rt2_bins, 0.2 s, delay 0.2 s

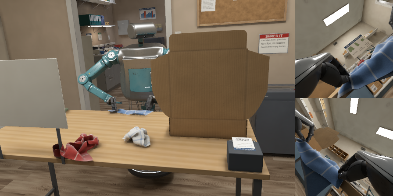R 432 -123 7, 74 41 -53, 46 25 85, 0, tips 15 41 125, 22 51 126, 4 52 126. L 441 125 19, 83 -17 -53, -52 10 -85, 0, tips 14 -40 123, 18 -48 124, 4 -45 124. Base. Camera 1977 568 536, -93 -27 -27, -26 96 -7

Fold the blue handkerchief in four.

0 128 128 128 128 128 128 255 131 149 117 126 114 120 129 119 124 128 128 128 128 128 128 254 128 128 128 128 128 128 128 129 128 128 128 128
